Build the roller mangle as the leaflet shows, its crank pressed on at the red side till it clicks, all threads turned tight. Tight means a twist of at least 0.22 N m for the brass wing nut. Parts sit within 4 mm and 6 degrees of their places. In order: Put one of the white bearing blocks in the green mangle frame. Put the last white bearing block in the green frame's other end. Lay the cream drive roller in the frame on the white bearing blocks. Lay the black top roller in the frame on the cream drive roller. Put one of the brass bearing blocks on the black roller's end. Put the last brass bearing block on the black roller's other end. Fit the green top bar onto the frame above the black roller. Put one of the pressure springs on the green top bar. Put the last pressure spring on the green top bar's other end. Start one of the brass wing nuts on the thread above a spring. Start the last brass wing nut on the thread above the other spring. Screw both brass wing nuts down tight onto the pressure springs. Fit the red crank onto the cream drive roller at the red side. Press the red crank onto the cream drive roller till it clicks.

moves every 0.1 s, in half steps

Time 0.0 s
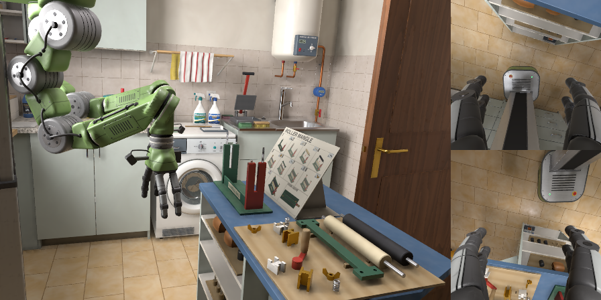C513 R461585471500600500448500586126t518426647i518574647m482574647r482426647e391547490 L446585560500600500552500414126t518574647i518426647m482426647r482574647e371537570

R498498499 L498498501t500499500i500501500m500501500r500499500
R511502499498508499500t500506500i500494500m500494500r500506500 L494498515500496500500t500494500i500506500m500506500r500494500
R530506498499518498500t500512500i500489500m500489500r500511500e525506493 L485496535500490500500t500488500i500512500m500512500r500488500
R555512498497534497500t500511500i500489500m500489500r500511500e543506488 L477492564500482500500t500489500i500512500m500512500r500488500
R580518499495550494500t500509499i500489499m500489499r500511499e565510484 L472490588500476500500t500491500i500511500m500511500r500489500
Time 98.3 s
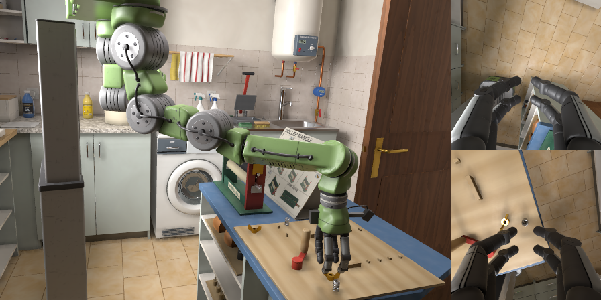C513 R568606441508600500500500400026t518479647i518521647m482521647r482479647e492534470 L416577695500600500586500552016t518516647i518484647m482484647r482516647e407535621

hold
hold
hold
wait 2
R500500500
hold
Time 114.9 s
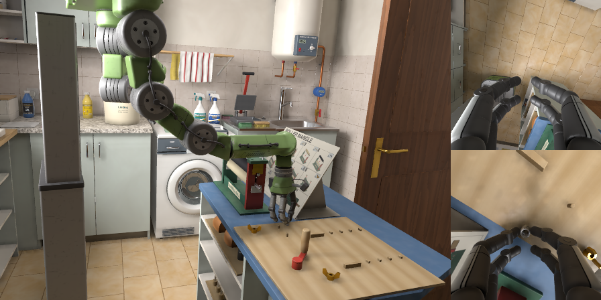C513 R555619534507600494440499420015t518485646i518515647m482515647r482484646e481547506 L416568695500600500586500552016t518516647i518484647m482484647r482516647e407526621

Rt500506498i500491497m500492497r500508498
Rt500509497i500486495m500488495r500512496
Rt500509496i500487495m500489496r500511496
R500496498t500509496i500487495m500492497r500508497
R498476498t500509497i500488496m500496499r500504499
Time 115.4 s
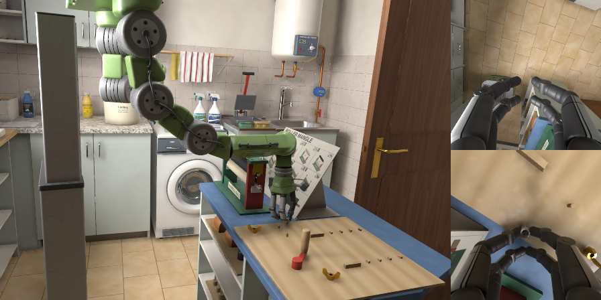C513 R555619534507600494440500420011t518486646i518513646m482506643r482493643e481547506 L416568695500600500586500552016t518516647i518484647m482484647r482516647e407526621

R498454498t500508497i500489496r500503499
R498434500m500497500
R495418503t501506498i500491497m500499500r500501500
R492408509500502500500t501504499i500493498m500501501r500498501
R489404514t500503499i500495498m500503501r500497501
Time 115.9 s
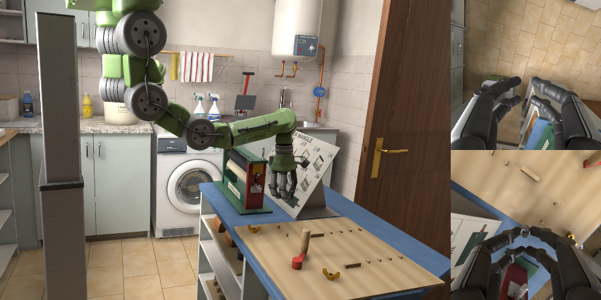C513 R554598536508600495439500420012t519486646i518513647m482506644r482492645e480543506 L416568695500600500586500552016t518516647i518484647m482484647r482516647e407526621

R482398523500504502500t500503499i500496498m500504501r500497501
R476392532500504502500t500502499i500497499m500504501r500497501
R473392540500504500500r500497501
R470394545500506500500i500497499m500502501r500497501
R464400553500506502500
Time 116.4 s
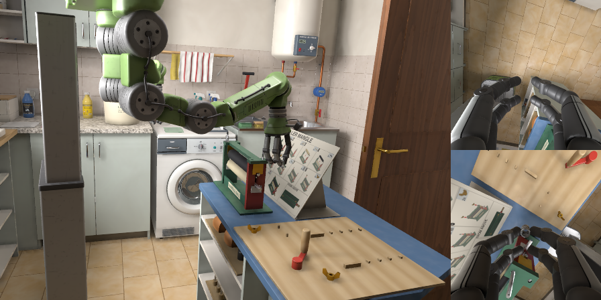C513 R547569547508600495436501423013t519485646i518514647m482511646r482488646e480533511 L416568695500600500586500552016t518516647i518484647m482484647r482516647e407526621

R461406558500506502500t500503499i500495498m500499500r500501500
R459424562502506500500t500504499i500494498m500498499r500502499
R457440561502504500500r500503499
R460460552500504502500r500501499
R470478541t500503499i501495498m500501500
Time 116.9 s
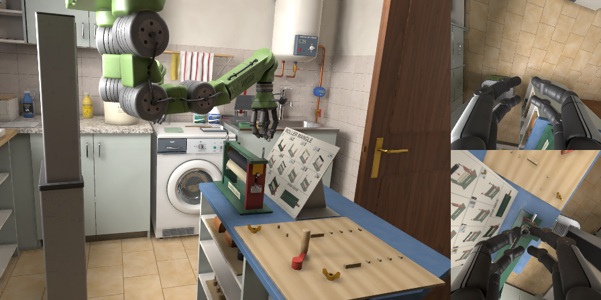C513 R537553563508600494433501426012t519486647i518514647m482509645r482489645e478519518 L416568695500600500586500552016t518516647i518484647m482484647r482516647e407526621

R481502527t500502499i501496499r500498501
R487518514502502500500i501497499m500502501
R493522505i501497499r500498501
R498520500t500503499i501496499
R499510496i501495499m500499500r500501500
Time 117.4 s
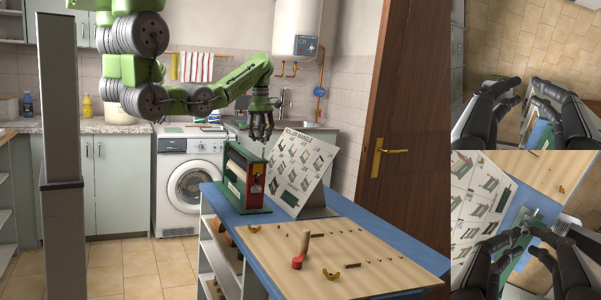C513 R535557566507600495432501427013t519486646i518514647m482511646r482487646e477522520 L416568695500600500586500552016t518516647i518484647m482484647r482516647e407526621

Ri501495498e491456492
Ri501496498
Ri501496499m500501500r500499500
Rt500502499i501497499
Ri501497499
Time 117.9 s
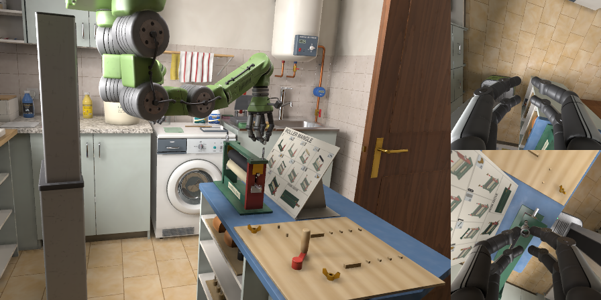C513 R534557566507600495432501427013t519485646i518514647m482511646r482488646e477523520 L416568695500600500586500552016t518516647i518484647m482484647r482516647e407526621

Ri501497499r500499500
Rt500503499i501495498m500499499r500501499
R498500498498500500500t500506498i501491497m500494498r500506498
R498508498495500495500t500508497i501489495m500493497r500507497
R499514496494500491500t500509497i501487495m500492497r500508497
R499518496496500491500t500507498i501490496m500497499r500503499
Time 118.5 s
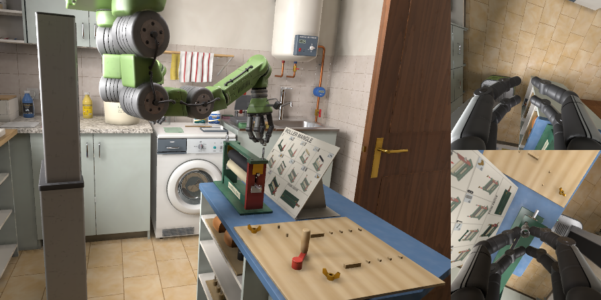C513 R535559566511599492432501427011t519486646i518513646m482506643r482492644e476524521 L416568695500600500586500552016t518516647i518484647m482484647r482516647e407526621

R498520498t500505498i501493497m500500501r500499500e496510499
R499528496t500504499i501494498m500502501r500498501e496506497
R499534496500500500500t500503499i502496499m500503501r500497501e499512496
R499534496i502496499m500503501r500497501e496516497
R498530498t500502499i502497499m500503501r500497501
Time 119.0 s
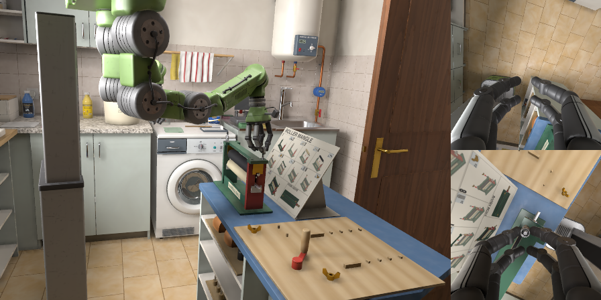C513 R535567566512599491432501427012t519486647i518514647m482508645r482490645e474528520 L416568695500600500586500552016t518516647i518484647m482484647r482516647e407526621

R498524498i501497499m500503501r500497501
R500518498i501498499
R499510496t500501500i500499500m500499500r500501500
Rt500499500i500501500
Ri500501500m500500499r500500499
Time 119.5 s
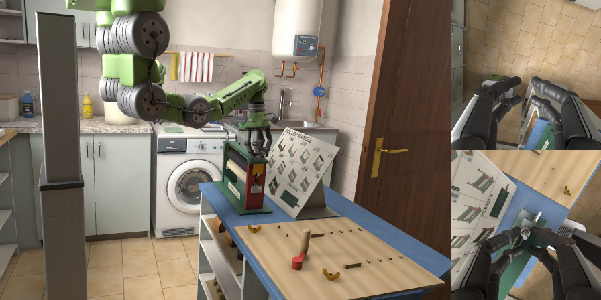C513 R535571566512599491432501427013t519485647i518514647m482510645r482489645e474530519 L416568695500600500586500552016t518516647i518484647m482484647r482516647e407526621

Rt500498500i500502500m500502500r500498500
Rt500497500i500503500m500503500r500497500
Rt500494500i500506500m500508501r500493501
Ri500506500m500509501r500493501
Rm500508501r500494501
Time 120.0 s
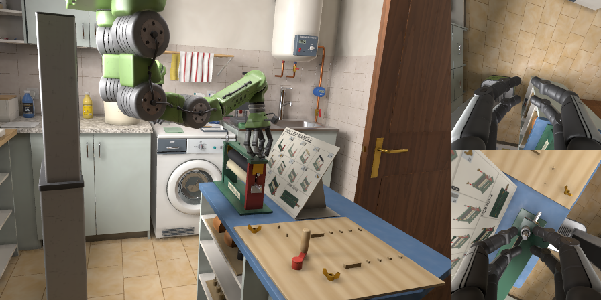C513 R535572566512599491432501427025t519479647i518520647m482516646r482483646e474530519 L416568695500600500586500552016t518516647i518484647m482484647r482516647e407526621

Rr500496501
hold
Rm500502501
Rm500501500r500499500
Rm500501500
hold
R498494498
R498476498
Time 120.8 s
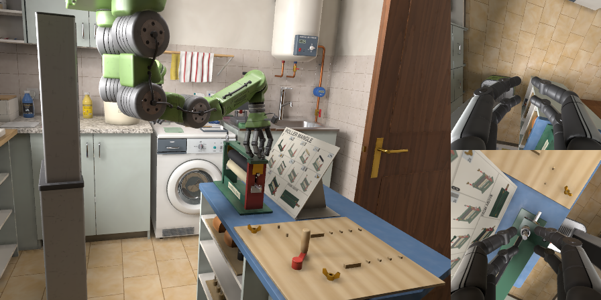C513 R535571566512599491432501427028t519478647i518522647m482521646r482479646e474530519 L416568695500600500586500552016t518516647i518484647m482484647r482516647e407526621

R499456496t500503500i500496500m500498500r500503500
R498448489500498500500t500505500i500494500m500495500r500505500
R498450479500494502500t500505500
R496460463501490504500t500502499i500496498m500498499
R494476444501484506500t500506498i500491497m500493498r500508498
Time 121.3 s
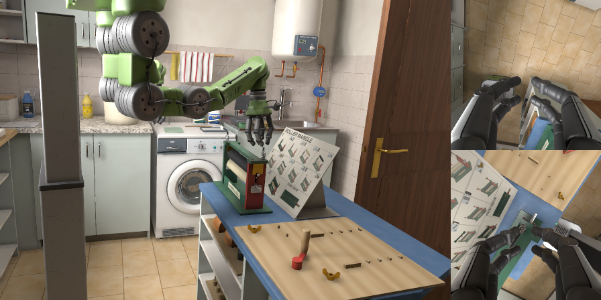C513 R534559562511599492435501424017t519483647i518516647m482517646r482483646e474523517 L416568695500600500586500552016t518516647i518484647m482484647r482516647e407526621

R493500426501480506500t500501500i500499500m500499500r500501500e478492453 Le502502502
R493526415501476506500i500502501e475512449
R492552411501472508500r500497501
R491574411501470508500
R493584415501472506500i500501500
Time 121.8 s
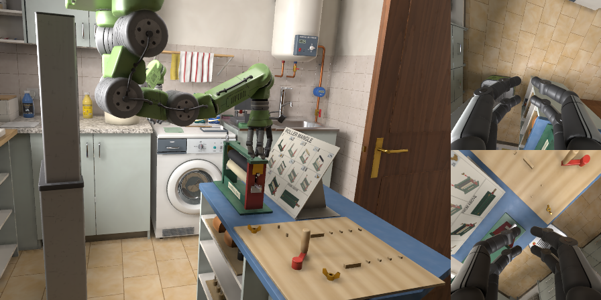C513 R532569540506600495456499410016t519484646i518516646m482516646r482485646e466528503 L416568695500600500586500552016t518516647i518484647m482484647r482516647e407526621

R492592419501472506500
R493594424503472507500
R493592426503474507500
R492586430501478504500
R493580438502480502500
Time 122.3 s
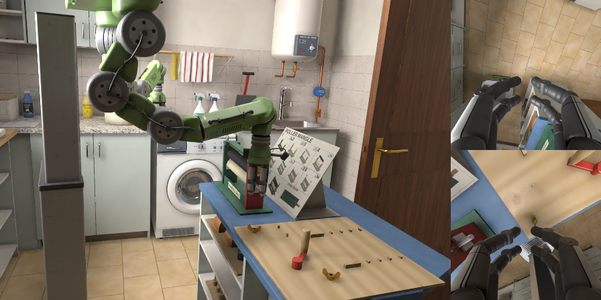C513 R530594520501600499479499402016t519484646i518516646m482516646r482484647e458539494 L416568695500600500586500552016t518516647i518484647m482484647r482516647e407526621

R495568459502486502500
R498556477502492500500
R500542490
R499528496
R498512498
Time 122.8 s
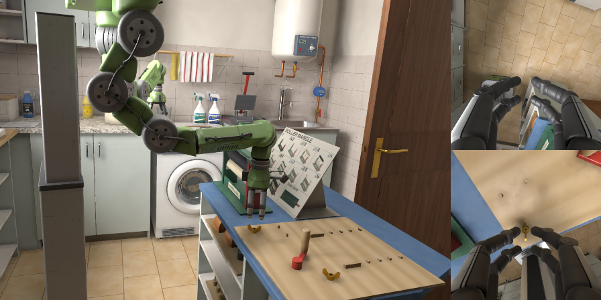C513 R530608514500600500487500401016t519484646i518516646m482516646r482484647e456544493 L416568695500600500586500552016t518516647i518484647m482484647r482516647e407526621

R498502498
hold
hold
hold
R498514500
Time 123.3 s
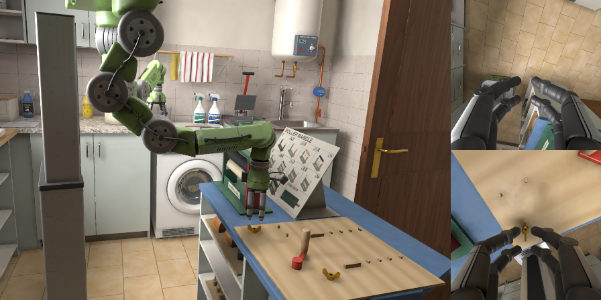C513 R530609514500600500487500401016t519484646i518516646m482516646r482484647e456544493 L416568695500600500586500552016t518516647i518484647m482484647r482516647e407526621

R496530501
R498536500500502500500
R498534498t500502500i500498500m500498500r500503500
R498528498t500505500i500496500m500496500r500505500
R500520498i500496500
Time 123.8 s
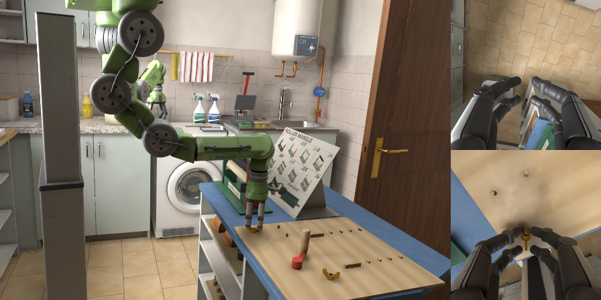C513 R529618515500600500486500401011t519487646i518514646m482514646r482487647e456546493 L416568695500600500586500552016t518516647i518484647m482484647r482516647e407526621

R498510498t500505500i500495500m500496500r500505500
R498502498t500505500i500495500m500496500r500505500
Rt500505500i500495500m500496500r500505500
Rt500505500i500495500m500496500r500505500
Rt500501500i500499500m500499500r500501500
Rt500506497i500490495m500491496r500510495
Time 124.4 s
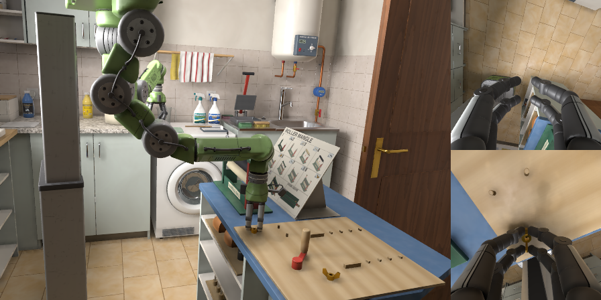C513 R529619515500600500486500401001t519493647i518510647m482510647r482492647e456547493 L416568695500600500586500552016t518516647i518484647m482484647r482516647e407526621

R498498498t500512493i500481490m500482491r500518490
R498480498t500517491i500475486m500476487r500524486
R498456500t500516491
R495436507
R484426520i500477487m500478488
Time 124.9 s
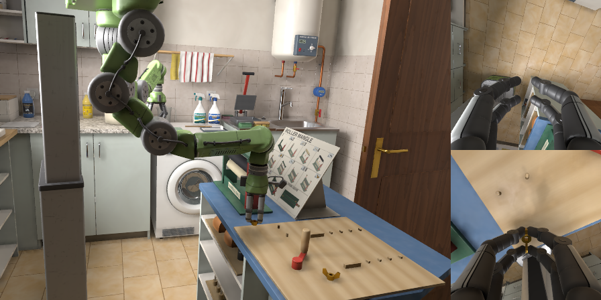C513 R529610515500600500486500401000t519494646i518508646m482508646r482494646e455545493 L416568695500600500586500552016t518516647i518484647m482484647r482516647e407526621

R473420538
R464420553
R458422564500502502500
R457422570
R460424576500502502500
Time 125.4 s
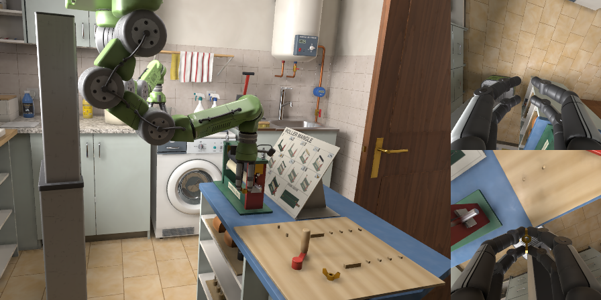C513 R519589530501600499485500401000t519494646i518508646m482508646r482494646e452538494 L416568695500600500586500552016t518516647i518484647m482484647r482516647e407526621

R465428583500502502500
R470434590
R473442595502502500500
R478450600502504500500
R482456602
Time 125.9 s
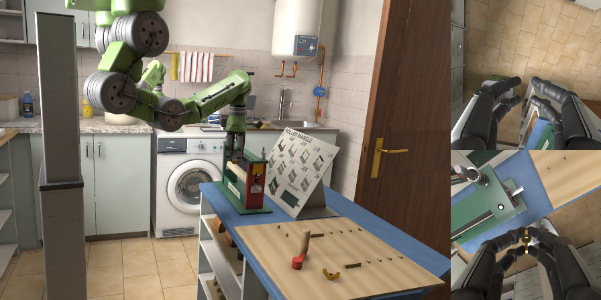C513 R511572556501600499483499402000t519494646i518508646m482508646r482494646e459530504 L416568695500600500586500552016t518516647i518484647m482484647r482516647e407526621

R485460605
R489466608502502500500
R491470608
R493472608502502500500
R495472609
